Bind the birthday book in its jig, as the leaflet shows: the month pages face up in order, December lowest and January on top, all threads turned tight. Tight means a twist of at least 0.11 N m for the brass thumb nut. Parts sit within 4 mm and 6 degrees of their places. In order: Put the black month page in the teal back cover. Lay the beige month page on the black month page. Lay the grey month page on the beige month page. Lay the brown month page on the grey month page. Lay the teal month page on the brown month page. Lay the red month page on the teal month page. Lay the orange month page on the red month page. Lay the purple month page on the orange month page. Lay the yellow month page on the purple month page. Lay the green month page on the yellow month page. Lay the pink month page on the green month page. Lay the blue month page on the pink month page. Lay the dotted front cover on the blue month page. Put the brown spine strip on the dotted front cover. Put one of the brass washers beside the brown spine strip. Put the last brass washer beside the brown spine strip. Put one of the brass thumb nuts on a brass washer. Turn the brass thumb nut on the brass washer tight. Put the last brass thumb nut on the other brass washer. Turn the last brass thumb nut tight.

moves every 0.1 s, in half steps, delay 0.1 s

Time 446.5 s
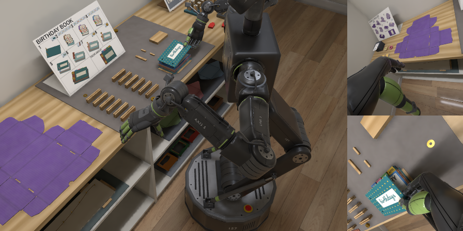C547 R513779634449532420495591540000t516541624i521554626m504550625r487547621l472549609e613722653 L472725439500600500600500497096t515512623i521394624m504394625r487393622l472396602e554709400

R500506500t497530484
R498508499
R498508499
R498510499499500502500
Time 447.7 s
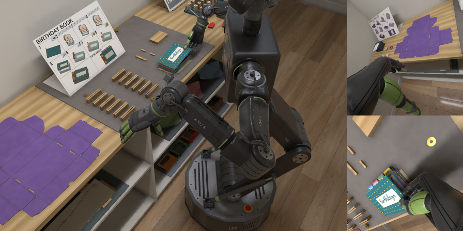C547 R513784634449529419494593537000t516541624i521554626m504550625r487547621l472549609e612724652 L472725439500600500600500497096t515512623i521394624m504394625r487393622l472396602e554709400

R501508502495500503500
R500504500
R500504500
hold
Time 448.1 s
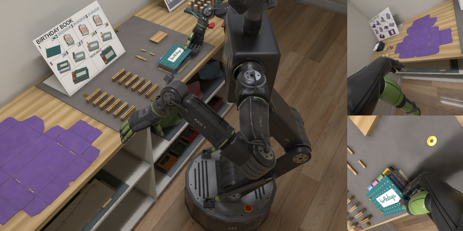C547 R513785634448526418492594534000t516540624i520553626m505549625r487547621l472549609e612725652 L472725439500600500600500497096t515512623i521394624m504394625r487393622l472396602e554709400

hold
R500500500508500494500t497516494i500488496m500496498
R500494500516500488500t500501500i500500501m500501500r500501500
R499492502522500483500t500498500i500502500m500502500r500502500l500502500
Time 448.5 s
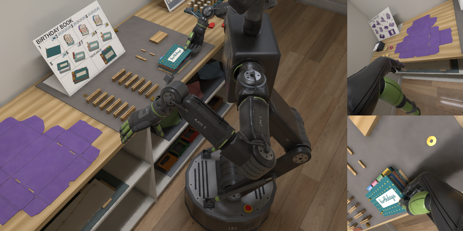C547 R513785634449530420495592538000t516540624i521554626m504550626r487547621l472549609e611722653 L472725439500600500600500497096t515512623i521394624m504394625r487393622l472396602e554709400

R501492504524500482500t500496500i499505500m500504500r500504500l500505500
R504494507526500481500t499493499i500508499m500509500r500510500l500511500
R505496510529500479500t499493500i500507499m500509500r500508500e481476515
R505500510529500477500t499497500i500503499r500508500l500508500e474484517
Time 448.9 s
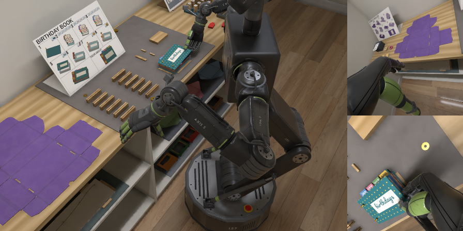C547 R515785636455552427508583555009t516534624i521560626m504556626r487554621l472556609e607716657 L472725439500600500600500497096t515512623i521394624m504394625r487393622l472396602e554709400

R507504512529500477500m500502500r500505500l500505500
R507506512524500482500t500502500i500498500r500504500
R509506513516500488500
R513502518510500495500t500501500
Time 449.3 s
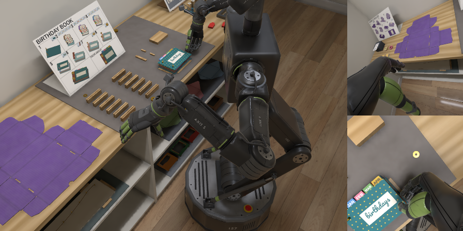C547 R517786639464571439519569570013t515533624i521561625m504560626r487560621l472562609e602713660 L472725439500600500600500497096t515512623i521394624m504394625r487393622l472396602e554709400

R515494521506500495500
R511472514517500486500
R501450504531498478500
R484446497540492476500
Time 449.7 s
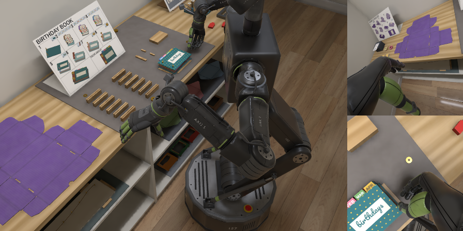C547 R520783643470580448524559577012t515533624i521560626m504560626r487561621l472563609e600711661 L472725439500600500600500497096t515512623i521394624m504394625r487393622l472396602e554709400

R469454493542484479500
R453466490540474483500
R443476488537468488500
R439482487534464491500
